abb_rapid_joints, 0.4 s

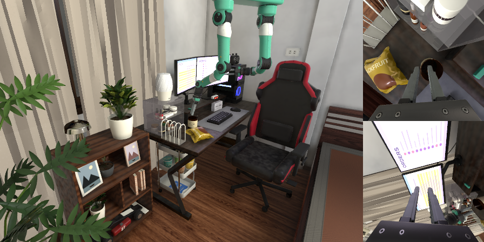R joints 29 -27 103 -91 74 7, 270 -82 1113, 70 71 -8, -29 18 -94, 22. L joints 22 -13 74 -11 -50 -123, 167 304 823, 12 20 -97, 95 -31 5, 22. Torso joints 512. Base. Camera -1144 1108 1368, 82 -44 -37, -47 -88 1
T_ROB_R: MoveAbsJ [28.8,-26.6,102.9,-91.0,73.7,6.5], vmax, fine, tool0;
T_ROB_R: g_MoveTo 22.2;
T_ROB_L: MoveAbsJ [21.9,-13.5,73.7,-10.8,-50.1,-123.3], vmax, fine, tool0;
T_ROB_L: g_MoveTo 22.0;
Set_torso [511.9];
Set_base [0.0,0.0,0.0];

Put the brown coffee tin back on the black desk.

T_ROB_R: MoveAbsJ [28.7,-26.6,102.9,-91.0,73.7,6.5], vmax, fine, tool0;
T_ROB_L: MoveAbsJ [24.8,-16.8,83.5,-11.8,-48.5,-127.0], vmax, fine, tool0;
